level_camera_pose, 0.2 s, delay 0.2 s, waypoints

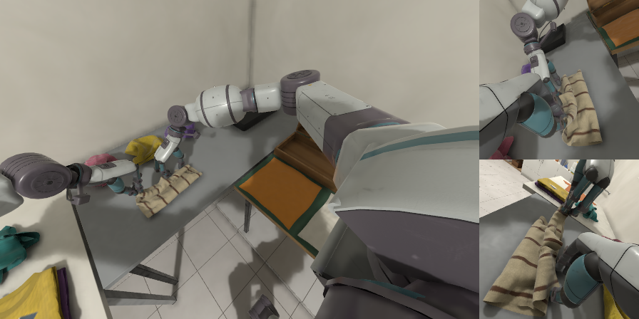R -302 580 461, -1 100 0, -73 0 -68, 38, tips 21 29 153, 30 87 155, 6 87 154. L -372 500 305, -1 100 1, -40 0 -92, 0, tips 21 -48 153, 30 -62 155, 7 -58 153. Base. Head -45 48. Camera 1407, 0 74 67, 100 0 0
R424645365499600500427500432038t500500500i500500500m500500500 L407625326499600501460500408000t500500500i500500500m500500500 B500500500 E500500

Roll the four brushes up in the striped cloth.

R424646365499600500426500433038 Lt504465484i498525488m500509494
